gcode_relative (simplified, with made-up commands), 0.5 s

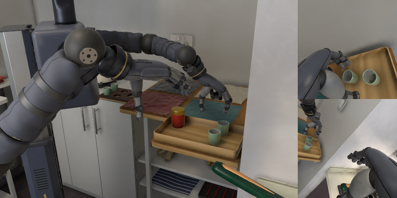R 238 -451 1173, 33 8 -94, 92 21 34, 96, tips 15 -12 123, 21 106 124, 4 106 125, -13 107 122, -28 104 102. L 529 -174 994, 0 0 -100, -92 38 0, 63, tips 15 -8 125, 24 -86 125, 6 -86 125, -10 -40 66, -21 -40 59. Base. Camera 59 -1021 1421, 24 90 -37, 96 -27 -3

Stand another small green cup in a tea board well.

T2 G91 G1 X-2.1 Y-22.3 Z-72.6 A0.1 B0.0 C-0.1 S63.1
